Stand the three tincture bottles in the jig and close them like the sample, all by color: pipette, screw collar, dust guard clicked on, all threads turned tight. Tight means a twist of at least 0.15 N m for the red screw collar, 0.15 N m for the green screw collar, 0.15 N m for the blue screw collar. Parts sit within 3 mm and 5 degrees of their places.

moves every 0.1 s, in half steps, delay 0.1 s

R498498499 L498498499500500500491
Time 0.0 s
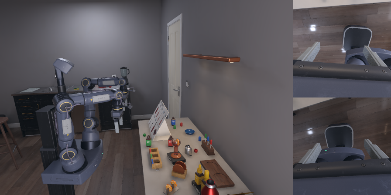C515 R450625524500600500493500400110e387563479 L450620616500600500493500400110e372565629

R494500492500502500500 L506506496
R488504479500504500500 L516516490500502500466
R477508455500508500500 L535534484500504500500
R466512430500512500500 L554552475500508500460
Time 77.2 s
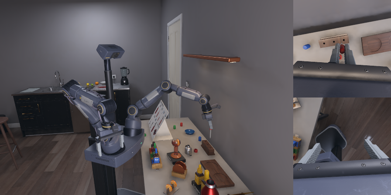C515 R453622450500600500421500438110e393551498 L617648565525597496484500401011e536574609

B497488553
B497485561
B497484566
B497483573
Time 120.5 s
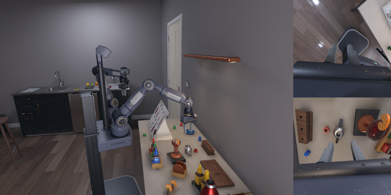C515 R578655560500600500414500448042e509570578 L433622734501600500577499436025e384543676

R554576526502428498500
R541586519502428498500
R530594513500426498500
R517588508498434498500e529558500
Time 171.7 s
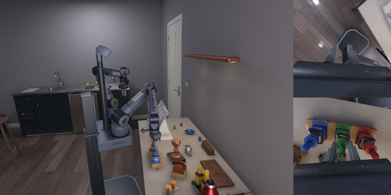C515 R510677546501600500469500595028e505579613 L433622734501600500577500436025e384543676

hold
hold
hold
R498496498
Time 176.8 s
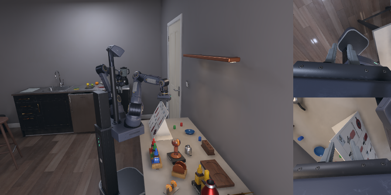C515 R538626626500600500404500526039e478561675 L418622770501600500591500458025e386543701

R561512582500438500500
R561520582501438498500e516498495
R559526578503440499500e526502498
R559532578503438499500e532504499
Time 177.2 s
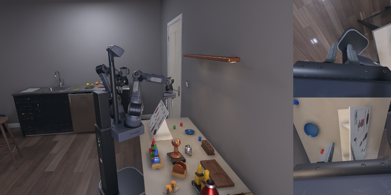C515 R550628642500600499401500485042e479560674 L418622770501600500591499458025e386543701

R558536575501438498500e538508500
R557540573501438498500e542512502
R555544572501438498500e549518505
R554548569501440498500e550524508
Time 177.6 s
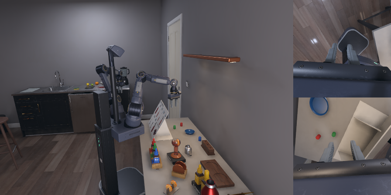C515 R564637662500600499423500436042e490564675 L418622770501600500591499458025e386543700

R553552566503440499500e554530510
R552558565502438501500
R549566562500438500500
R546572555501438498500
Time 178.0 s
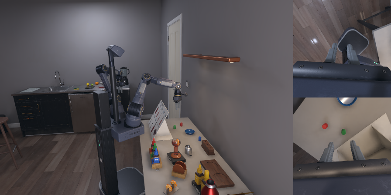C515 R576649677499600500460499408042e502571677 L418622770501600500591499458025e386543700

R539580550501438498500
R534586543501440498500e547554513
R528592533501438498500e544558514
R522592523503440499500e541554508
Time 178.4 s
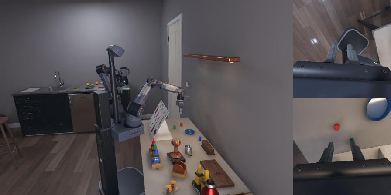C515 R583665688500600499501499400042e510579679 L418622770501600500591499458025e386543700

R511584513502448501500
R507568504500460500500
R503544499501476498500
R499526497501490498500
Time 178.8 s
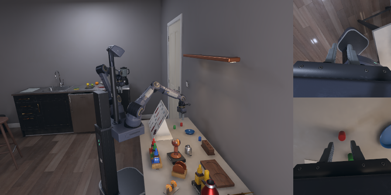C515 R587684691500600500541500409042e518590680 L418622770501600500591499458025e386544700

R499512497
R499502497500500500500
hold
hold
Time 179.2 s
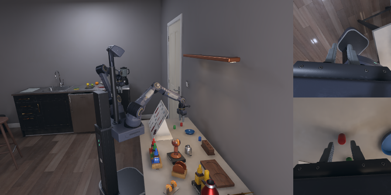C515 R587687691500600500544500410042e518591680 L418622770501600500591500458025e386544700

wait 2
R498512499
R498528499
R500540500
R498544499
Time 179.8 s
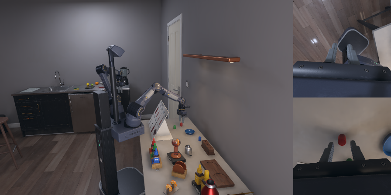C515 R586690691500600500543500410042e519592681 L418622770501600500591499458025e386544700

R499536497
R499522497
R498508499
hold
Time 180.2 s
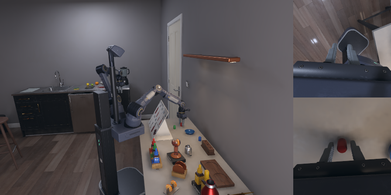C515 R587698692500600500543500410042e521597681 L418622770501600500591500458025e386544700

hold
R499500497500498500460
R499500497500498500460
R499498497500500500460
